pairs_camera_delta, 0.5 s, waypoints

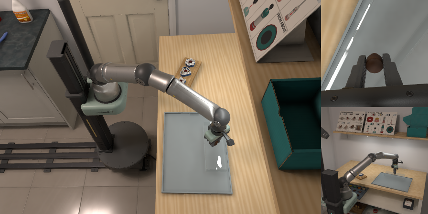R 260 169 1240, 7 57 82, -83 49 -26, 25. Camera 2087, -7 -57 -82

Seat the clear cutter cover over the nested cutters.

position x=-46 y=-177 z=+83 rotation rx=+0.7 ry=+4.5 rz=+6.7 grip=-10
